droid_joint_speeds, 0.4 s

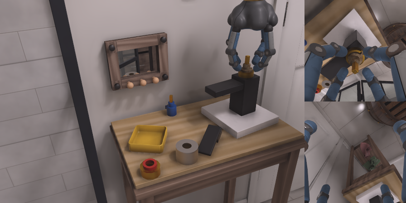R joints 52 45 -106 115 43 -97 -23, 496 -89 167, 0 0 -100, 0 100 0, 195, tips 0 -110 179, 109 0 179, 0 109 179, -109 0 179. L joints -53 71 108 100 -68 -76 39, 641 222 206, 0 0 -100, 3 -100 0, 53, tips 0 36 178, 36 0 179, 0 -36 179, -37 0 179. Torso joints 541. Base. Camera 112 815 485, 79 -39 -46, -48 -88 -7

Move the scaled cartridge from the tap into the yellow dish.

[0.00, 0.00, 0.00, 0.00, 0.00, 0.00, 0.00, 0.00, 0.000, 0.000, 0.000, 0.000, 0.000, 0.000, 0.000, 0.000, 0.000, 0.000, 0.000, 0.000, 0.00, 0.00, 0.00, 0.00, 0.00, 0.00, 0.00, 0.81, 0.000, -0.013, 0.000, -0.015, 0.000, 0.000, 0.000, 0.018, 0.000, 0.014, 0.000, 0.000, 0.000, 0.000, 0.000, 0.000]
